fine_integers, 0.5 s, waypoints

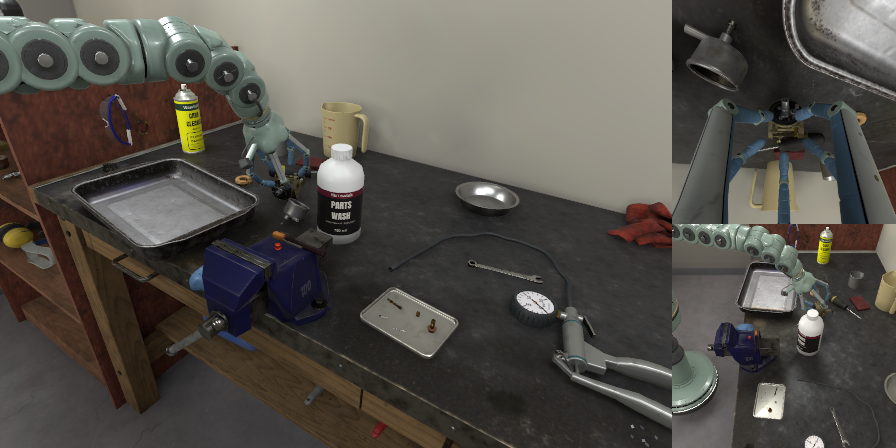R 731 -386 64, 54 -8 -84, 76 48 44, 59, tips 0 -36 192, 35 -11 191, 21 29 191, -21 29 191, -35 -11 191. Camera -115 -677 456, 84 16 -51, 21 -98 3
73093,-38639,6380,13501,22169,2967,5905,0,-3617,19153,3491,-1134,19150,2089,2875,19147,-2084,2869,19147,-3451,-1121,19148

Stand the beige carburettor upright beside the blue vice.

74359,-38765,6380,13941,21445,2875,5923,0,-3609,19154,3468,-1129,19154,2097,2911,19154,-2091,2903,19154,-3489,-1104,19154
